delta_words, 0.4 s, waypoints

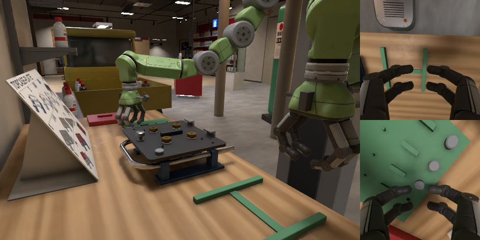R -199 283 897, 0 100 0, -45 0 -89, 28, tips 18 -22 130, 18 22 130, -18 22 130, -18 -22 131. L 239 189 377, 0 100 0, 47 0 -88, 24, tips 18 20 131, 18 -20 131, -18 -20 131, -18 20 130. Base. Camera 302, 0 28 96, 100 0 0

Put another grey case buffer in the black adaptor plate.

R down 22 close 1t500500500i500500500m500501500r500500500 L right 0 open 1t500501499i500500500m500499500r500501500
